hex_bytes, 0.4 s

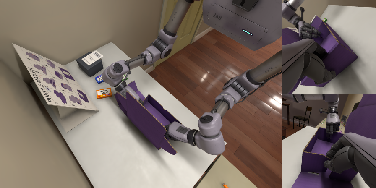R 29 689 359, 46 89 -4, 49 -29 -82, 0, tips 15 40 124, 21 53 125, 5 55 125, -12 43 56, -28 40 50. L 175 705 199, -25 97 -8, 66 10 -75, 14, tips 14 -30 124, 22 -59 125, 5 -60 124, -12 -43 54, -28 -40 51. Base. Camera 746, 4 85 52, 100 -4 0

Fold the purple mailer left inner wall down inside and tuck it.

7D27FF7DC80680B7CFFE37F778082680085A81E80085181D8008008008008008007EA7F979C8208047F2FFF80B79E80B7F585080780085980A80D82684F80581A84D800800800
